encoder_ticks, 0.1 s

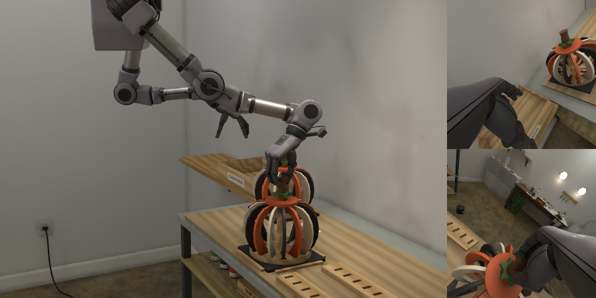R joints 39 -1 38 -18 -110 151, 493 -341 247, 0 -1 -100, -88 -47 1, 20, tips 14 27 124, 22 64 125, 5 62 125, -12 42 56, -28 40 51. L joints -20 14 117 8 -59 7, 372 325 259, 0 0 -100, -100 0 0, 96, tips 15 12 123, 26 -105 124, 5 -106 125, -16 -106 122, -40 -102 103. Torso joints 789. Base. Camera 280 -1943 697, 2 98 -21, 100 -3 0
2492,2041,2477,1838,799,3769,20,14,27,124,22,64,125,5,62,125,-12,42,56,-28,40,51,1817,2202,3379,2144,1376,2129,96,15,12,123,26,-105,124,5,-106,125,-16,-106,122,-40,-102,103,789,0,0,2048

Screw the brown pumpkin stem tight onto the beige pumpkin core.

2561,2068,2373,1954,804,3924,5,16,39,121,21,56,123,5,56,123,-12,42,56,-27,40,51,1817,2202,3379,2145,1374,2129,96,15,12,123,26,-105,124,5,-106,125,-16,-106,122,-40,-102,103,789,0,0,2048
